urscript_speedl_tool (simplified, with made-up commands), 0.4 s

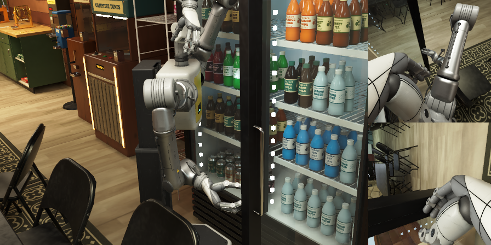R 156 754 1271, 98 -14 -17, -1 72 -70, 28, tips 15 29 134, 25 73 135, 6 73 135, -11 74 131. L -37 307 1706, -48 88 5, -50 -32 81, 104, tips 9 10 133, 25 -112 135, 6 -113 135, -11 -113 131. Camera 1730, -2 35 94, 100 6 0

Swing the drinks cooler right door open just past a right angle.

right: speedl(in_tool([0.070, 0.084, 0.094, -0.05, 0.06, -0.05]), a=5)
right: rq_move(185)
right: set_thumb([0.000, 0.000, 0.000])
right: set_index([0.000, 0.000, 0.000])
right: set_middle([0.000, 0.000, 0.000])
right: set_ring([0.000, 0.000, 0.000])
left: speedl(in_tool([0.000, 0.000, 0.000, 0.00, 0.00, 0.00]), a=5)
left: rq_move(0)
left: set_thumb([0.000, 0.000, 0.000])
left: set_index([0.000, 0.000, 0.000])
left: set_middle([0.000, 0.000, 0.000])
left: set_ring([0.000, 0.000, 0.000])
